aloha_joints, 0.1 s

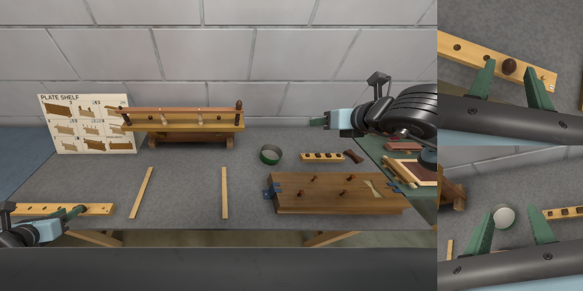R joints 81 72 -53 129 -125 72 51, 507 -322 1116, 74 6 -67, 8 -100 0, 46. L joints 121 122 -138 135 -162 36 56, 312 488 901, 72 12 -68, 15 -99 -1, 41. Torso joints 477. Base. Head 0 47. Camera 144 0 1398, 68 0 -73, 0 -100 0
[2.113, 2.130, -2.411, 2.354, -2.828, 0.620, 0.972, 0.37, 1.412, 1.257, -0.929, 2.254, -2.187, 1.265, 0.896, 0.42, 0.477, 0.000, 0.000, 0.000, 0.000, 0.820]

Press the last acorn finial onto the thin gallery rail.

[2.052, 2.099, -2.355, 2.341, -2.765, 0.593, 0.935, 0.37, 1.411, 1.256, -0.929, 2.253, -2.188, 1.265, 0.896, 0.42, 0.477, 0.000, 0.000, 0.000, 0.000, 0.820]
